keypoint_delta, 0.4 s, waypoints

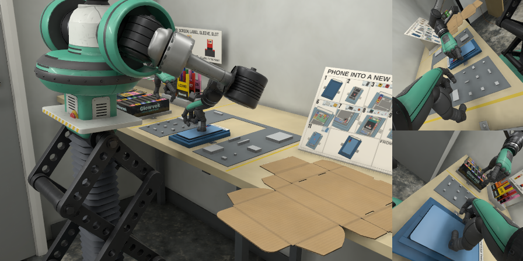R -12 498 1487, -4 100 7, -64 -8 76, 28, tips 16 18 106, 16 77 108, 6 44 75, -10 40 66, -22 39 60. L -130 424 1658, 1 100 1, -76 0 65, 40, tips 15 -10 115, 15 -85 116, 7 -44 74, -9 -40 65, -21 -39 59. Base. Camera 522, 0 32 95, 100 1 0

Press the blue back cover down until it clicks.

R506479493503502492486498511t497487511i499508510m500500500r500500500l500500500 L501501502505500498497499503t499500500i500500500m500500500r500500500l500500499 B500501500
